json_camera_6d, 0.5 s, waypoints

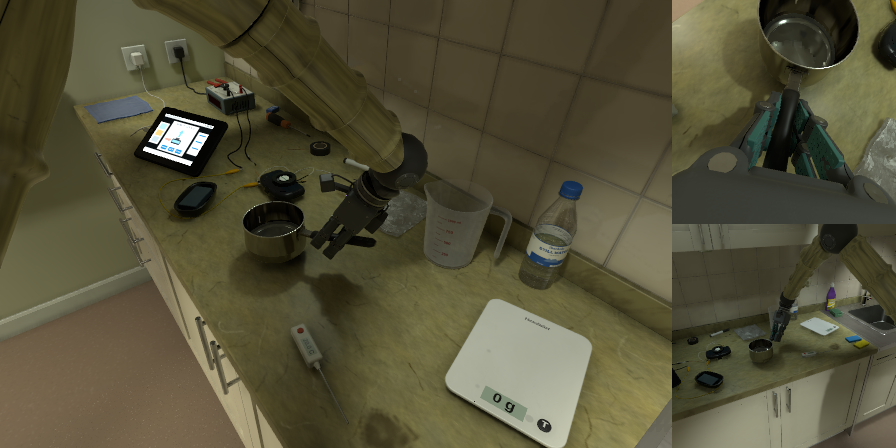R -14 32 790, -48 56 68, 42 -54 73, 19. Camera 570, 1 -80 -60
{"arm": {"position": [-0.014, 0.032, 0.790], "rotation": [-0.774, -0.633, -0.026, 0.415, -0.538, 0.734], "gripper": 0.019}}

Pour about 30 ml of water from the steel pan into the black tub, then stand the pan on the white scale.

{"arm": {"position": [-0.091, -0.028, 0.771], "rotation": [-0.717, -0.696, 0.042, 0.518, -0.491, 0.700], "gripper": 0.000}}
